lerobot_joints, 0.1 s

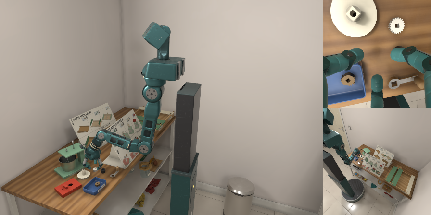R joints -9 2 105 16 -72 134, 456 61 928, 12 -18 -98, -64 -76 6, 44, tips 0 -30 152, 26 15 152, -26 15 152. Torso joints 821. Base. Camera -343 1187 1861, 28 -89 -37, -95 -31 2
{"j1.pos": -9.1, "j2.pos": 1.8, "j3.pos": 105.0, "j4.pos": 16.4, "j5.pos": -72.3, "j6.pos": 134.4, "grip.pos": 30, "thumb_x.pos": 0.0, "thumb_y.pos": -30.3, "thumb_z.pos": 152.0, "index_x.pos": 26.5, "index_y.pos": 15.3, "index_z.pos": 152.2, "middle_x.pos": -26.1, "middle_y.pos": 15.1, "middle_z.pos": 152.3, "t1.pos": 821.0, "forward.pos": 0.0, "left.pos": 0.0, "turn_left.pos": 0.0}

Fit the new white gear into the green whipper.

{"j1.pos": -6.7, "j2.pos": 1.1, "j3.pos": 105.1, "j4.pos": 15.9, "j5.pos": -67.4, "j6.pos": 139.8, "grip.pos": 30, "thumb_x.pos": 0.0, "thumb_y.pos": -30.3, "thumb_z.pos": 152.0, "index_x.pos": 26.5, "index_y.pos": 15.5, "index_z.pos": 152.2, "middle_x.pos": -26.6, "middle_y.pos": 15.6, "middle_z.pos": 152.2, "t1.pos": 821.0, "forward.pos": 0.0, "left.pos": 0.0, "turn_left.pos": 0.0}
